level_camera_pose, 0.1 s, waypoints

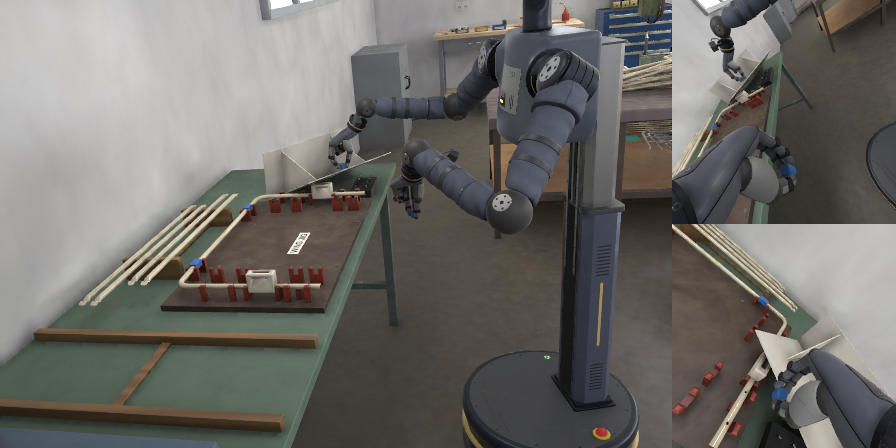R -46 609 2071, 0 100 0, -98 0 20, 11, tips 15 32 124, 23 58 125, 7 59 125, -10 43 56, -22 42 51. L 149 610 1541, 0 100 0, 20 0 -98, 12, tips 15 -32 124, 23 -59 125, 6 -58 125, -10 -42 57, -22 -41 51. Base. Camera 1562, -4 37 93, 99 11 0
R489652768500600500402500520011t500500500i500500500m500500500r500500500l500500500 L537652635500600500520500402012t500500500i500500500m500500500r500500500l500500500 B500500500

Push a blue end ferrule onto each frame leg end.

R489652768500600500402500519000t501512497i499495499m499496497r500499500l501499501 L537652635500600500520500402000t500493498i499504499m501503498l501500500 B513499453
